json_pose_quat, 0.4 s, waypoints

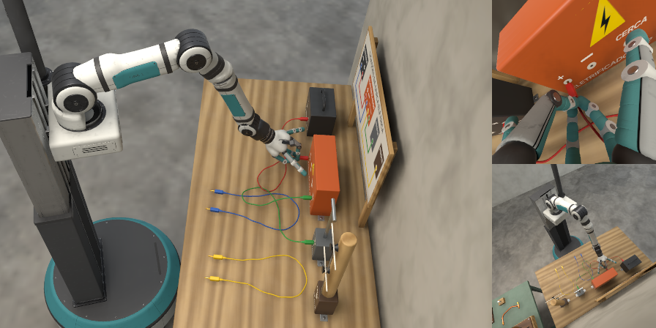R 783 -31 72, 73 -21 -65, -62 17 -76, 0, tips 0 0 139, 106 -34 135, 9 6 144, -8 6 145, -106 -34 135. Base. Camera 228 -1169 1600, 18 59 -79, 97 -24 5
{"arm": {"position": [0.783, -0.031, 0.072], "rotation": [0.253, -0.549, 0.723, -0.336], "gripper": 0.000, "thumb": [0.000, 0.000, 0.139], "index": [0.106, -0.034, 0.135], "middle": [0.009, 0.006, 0.144], "ring": [-0.008, 0.006, 0.145], "little": [-0.106, -0.034, 0.135]}, "base": [0.000, 0.000, 0.000]}

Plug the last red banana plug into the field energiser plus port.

{"arm": {"position": [0.798, -0.035, 0.082], "rotation": [0.249, -0.550, 0.724, -0.335], "gripper": 0.010, "thumb": [0.000, -0.013, 0.147], "index": [0.113, -0.037, 0.129], "middle": [0.006, 0.012, 0.148], "ring": [-0.006, 0.012, 0.147], "little": [-0.113, -0.037, 0.129]}}
